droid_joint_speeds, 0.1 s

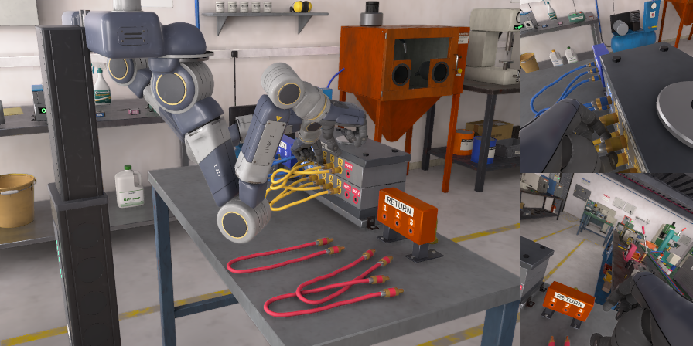R joints 44 29 10 130 46 -111 -6, 397 -351 1167, 37 20 -91, 92 -17 34, 20, tips 15 23 125, 15 71 126, 6 43 74, -10 40 66, -21 40 59. L joints -54 53 46 58 -79 -86 115, 601 59 993, 47 1 -88, 2 -100 0, 6, tips 14 -34 123, 16 -66 126, 7 -45 63, -10 -43 56, -22 -42 51. Torso joints 680. Base. Camera -255 -1199 1445, 44 84 -31, 89 -46 0

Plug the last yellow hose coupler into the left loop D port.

[0.00, 0.00, 0.00, 0.00, -0.01, 0.00, 0.00, 0.80, 0.000, 0.000, 0.000, 0.000, 0.000, 0.000, 0.000, 0.000, 0.000, 0.000, 0.000, 0.000, 0.000, 0.000, 0.000, 0.01, 0.00, 0.00, -0.01, 0.00, 0.00, 0.00, 0.83, 0.000, 0.087, -0.001, -0.012, -0.057, -0.010, 0.000, 0.011, 0.050, 0.004, 0.016, 0.035, 0.005, 0.019, 0.021, 0.000, 0.000, 0.000, 0.00]
